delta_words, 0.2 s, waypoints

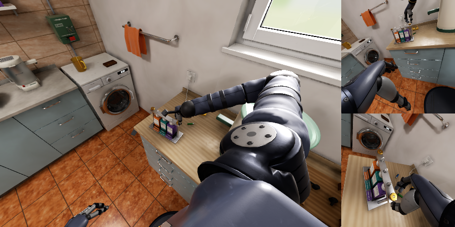R 47 586 490, 0 100 0, -16 0 99, 34, tips 15 22 125, 24 72 125, 6 71 125, -10 40 66, -21 39 60. L -263 633 20, 33 94 7, -7 10 -99, 96, tips 15 12 123, 21 -106 124, 4 -106 125, -13 -107 122, -28 -104 102. Base. Head -44 47. Camera 778, 0 73 68, 100 0 0

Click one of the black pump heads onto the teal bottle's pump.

R down 3 tipaway 0 open 1t500500500i501500500m500501500r500500500l500500500 L right 0 tipaway 0 B500500500
